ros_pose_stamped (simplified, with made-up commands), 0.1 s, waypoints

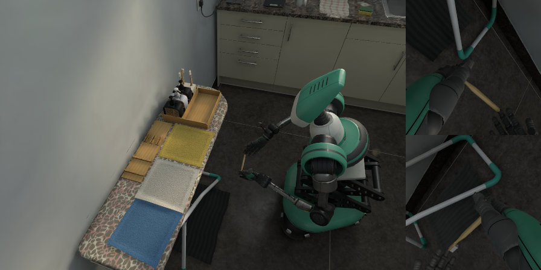R 494 -62 457, 15 97 -21, 58 -26 -77, 30, tips 56 104 74, 27 144 97, 5 155 100, -18 145 97, -40 123 85. L 487 37 459, 16 -96 -21, -59 -26 76, 29, tips 55 -104 75, 27 -140 101, 4 -155 100, -18 -145 97, -40 -123 85. Base. Camera 438 1015 1903, 23 -61 -76, -95 -30 -5
right_pose: {position: {x: 0.4941, y: -0.0622, z: 0.4570}, orientation: {x: -0.753, y: -0.196, z: -0.252, w: 0.576}}
right_gripper: {position: 0.0305}
right_thumb: {thumb_x: 0.0555, thumb_y: 0.1038, thumb_z: 0.0741}
right_index: {index_x: 0.0271, index_y: 0.1436, index_z: 0.0972}
right_middle: {middle_x: 0.0048, middle_y: 0.1548, middle_z: 0.1003}
right_ring: {ring_x: -0.0178, ring_y: 0.1447, ring_z: 0.0974}
right_little: {little_x: -0.0401, little_y: 0.1229, little_z: 0.0850}
left_pose: {position: {x: 0.4869, y: 0.0373, z: 0.4587}, orientation: {x: 0.752, y: -0.197, z: 0.257, w: 0.575}}
left_gripper: {position: 0.0289}
left_thumb: {thumb_x: 0.0555, thumb_y: -0.1037, thumb_z: 0.0748}
left_index: {index_x: 0.0266, index_y: -0.1404, index_z: 0.1008}
left_middle: {middle_x: 0.0043, middle_y: -0.1549, middle_z: 0.1003}
left_ring: {ring_x: -0.0178, ring_y: -0.1448, ring_z: 0.0974}
left_little: {little_x: -0.0398, little_y: -0.1227, little_z: 0.0854}
base: {forward: 0.0000, left: 0.0000, turn_left: 0.000}

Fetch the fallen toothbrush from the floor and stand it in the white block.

right_pose: {position: {x: 0.5002, y: -0.0598, z: 0.4686}, orientation: {x: -0.752, y: -0.183, z: -0.234, w: 0.589}}
right_gripper: {position: 0.0254}
right_thumb: {thumb_x: 0.0554, thumb_y: 0.1037, thumb_z: 0.0742}
right_index: {index_x: 0.0268, index_y: 0.1433, index_z: 0.0977}
right_middle: {middle_x: 0.0045, middle_y: 0.1466, middle_z: 0.1091}
right_little: {little_x: -0.0400, little_y: 0.1226, little_z: 0.0853}
left_pose: {position: {x: 0.4967, y: 0.0310, z: 0.4698}, orientation: {x: 0.753, y: -0.182, z: 0.241, w: 0.585}}
left_gripper: {position: 0.0245}
left_thumb: {thumb_x: 0.0552, thumb_y: -0.1033, thumb_z: 0.0753}
left_index: {index_x: 0.0270, index_y: -0.1436, index_z: 0.0966}
left_middle: {middle_x: 0.0048, middle_y: -0.1481, middle_z: 0.1081}
left_ring: {ring_x: -0.0179, ring_y: -0.1446, ring_z: 0.0978}
left_little: {little_x: -0.0399, little_y: -0.1227, little_z: 0.0853}
base: {forward: 0.0004, left: 0.0005, turn_left: 0.000}
